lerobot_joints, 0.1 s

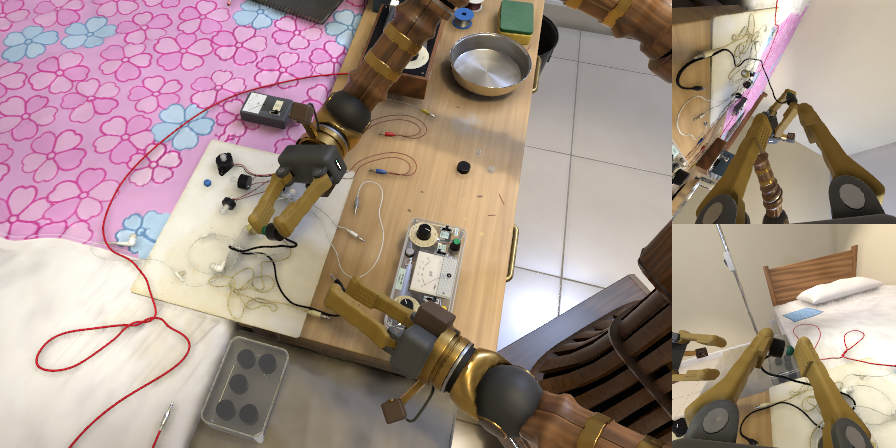R joints 125 54 7 87 85 -57 52, 595 -397 151, 83 56 3, 51 -73 -46, 28. L joints 95 -9 58 65 112 -23 135, 557 -268 134, 39 -92 -8, 70 24 67, 35. Torso joints 126. Camera 703 -27 731, -26 -47 -84, -88 48 0
{"right_j1.pos": 125.0, "right_j2.pos": 54.1, "right_j3.pos": 7.0, "right_j4.pos": 86.7, "right_j5.pos": 84.8, "right_j6.pos": -57.3, "right_j7.pos": 52.1, "right_grip.pos": 28, "left_j1.pos": 94.9, "left_j2.pos": -9.0, "left_j3.pos": 58.0, "left_j4.pos": 65.0, "left_j5.pos": 112.3, "left_j6.pos": -22.5, "left_j7.pos": 134.8, "left_grip.pos": 35, "t1.pos": 126.0}

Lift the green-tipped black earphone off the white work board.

{"right_j1.pos": 120.2, "right_j2.pos": 53.4, "right_j3.pos": 10.3, "right_j4.pos": 87.9, "right_j5.pos": 80.0, "right_j6.pos": -65.8, "right_j7.pos": 53.9, "right_grip.pos": 18, "left_j1.pos": 92.4, "left_j2.pos": -13.2, "left_j3.pos": 58.7, "left_j4.pos": 56.8, "left_j5.pos": 105.2, "left_j6.pos": -20.3, "left_j7.pos": 142.0, "left_grip.pos": 35, "t1.pos": 126.0}
